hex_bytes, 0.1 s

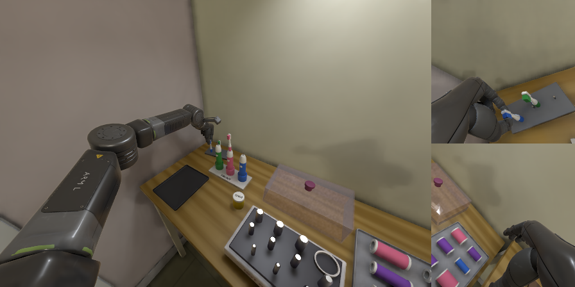R 463 242 30, 0 100 0, 41 0 91, 96, tips 15 -12 123, 21 106 124, 4 106 125, -13 107 122, -28 104 102. L -60 415 651, 0 100 0, -35 0 -94, 2, tips 15 -33 124, 16 -57 125, 6 -44 70, -10 -40 62, -21 -40 55. Base. Head 24 25. Camera 500, -4 55 83, 100 7 0

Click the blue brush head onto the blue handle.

8008008008008008000008008008008008008008008008008008008008008008008007FF774800800800FFF8008008008008008008017FE7EB8017FF7E9800800800800800800800800
